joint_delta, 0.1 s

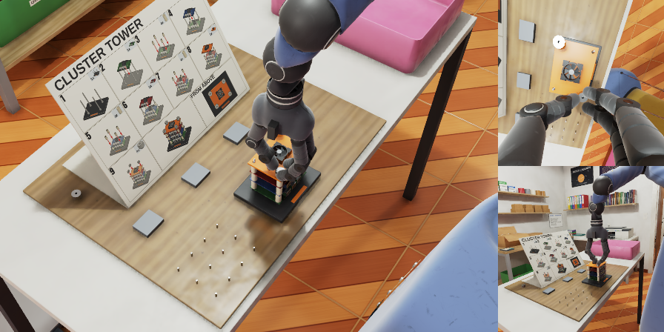R joints 127 22 -110 134 -62 20 -8, 508 -13 146, 1 1 -100, -87 -49 -1, 4, tips 0 -14 176, 15 13 178, -15 13 178. Torso joints 554. Camera -79 463 1088, 51 -35 -78, -57 -82 0

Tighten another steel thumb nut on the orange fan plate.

R506501491503515498262501t500500500i500500500m500500500 T501
